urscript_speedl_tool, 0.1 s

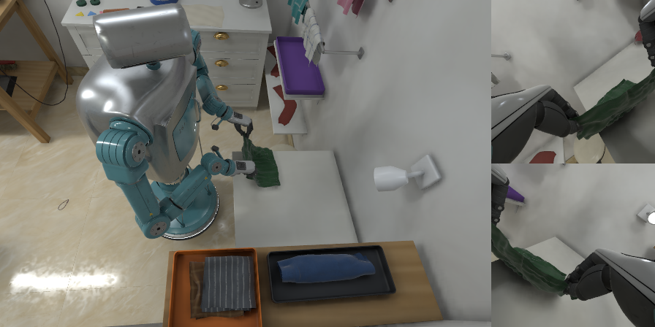R 87 958 518, 24 96 15, 96 -26 6, 0, tips 15 41 125, 22 50 126, 4 48 125. L 76 957 719, 27 96 -12, -96 26 -6, 0, tips 14 -40 125, 20 -50 126, 4 -47 125. Base. Camera 1079, 7 86 51, 100 -8 0

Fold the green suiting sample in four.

speedl(in_tool([-0.004, -0.035, 0.054, 0.33, -0.02, 0.04]), a=5) # right
rq_move(255) # right
set_thumb([0.000, 0.000, 0.000]) # right
set_index([0.000, 0.000, 0.000]) # right
set_middle([0.000, 0.000, 0.000]) # right
speedl(in_tool([-0.015, 0.043, 0.052, -0.26, 0.02, -0.04]), a=5) # left
rq_move(254) # left
set_thumb([0.000, 0.000, 0.000]) # left
set_index([0.000, 0.000, 0.000]) # left
set_middle([0.000, 0.000, 0.000]) # left
set_base([0.000, 0.000, 0.00])
